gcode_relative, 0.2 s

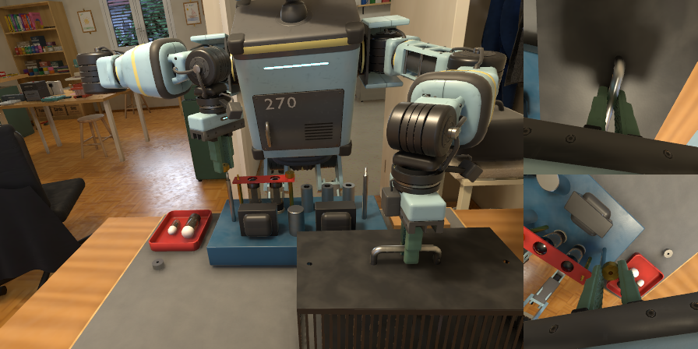R 438 -162 416, 1 0 -100, 80 -61 1, 20. L 637 179 330, 1 1 -100, 100 1 1, 11. Base. Camera 1102 21 691, -90 -14 -41, -11 99 -9

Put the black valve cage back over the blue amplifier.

T1 G91 G1 X-41.8 Y6.0 Z2.0 A-0.5 B0.2 C6.8 S0.0
T2 G91 G1 X0.0 Y0.0 Z0.0 A0.0 B0.0 C0.0 S0.0
